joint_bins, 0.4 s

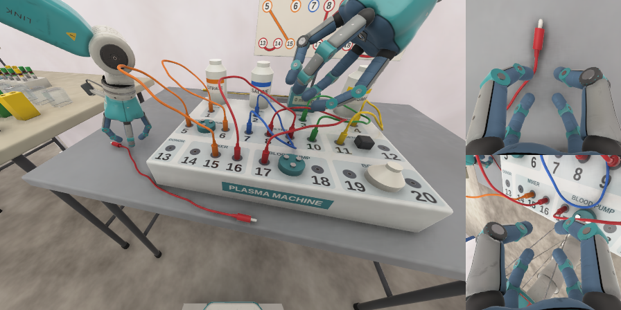R joints 109 61 -118 121 -48 23 0, 389 -104 974, 0 60 -80, -72 -55 -42, 39, tips 0 -26 123, 27 0 124, 0 26 123, -27 0 123. L joints 85 42 -109 78 -93 65 86, 525 290 799, 4 27 -96, 86 48 18, 37, tips 0 26 123, 25 0 123, 0 -25 123, -25 0 123. Torso joints 448. Base. Head 0 41. Camera 161 0 1049, 75 0 -66, 0 -100 0

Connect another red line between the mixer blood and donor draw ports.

128 128 128 128 128 128 128 80 128 128 128 128 128 128 128 128 128 128 128 128 133 118 124 120 130 146 82 89 128 128 128 128 128 128 128 128 128 128 128 128 128 128 128 128 128 128
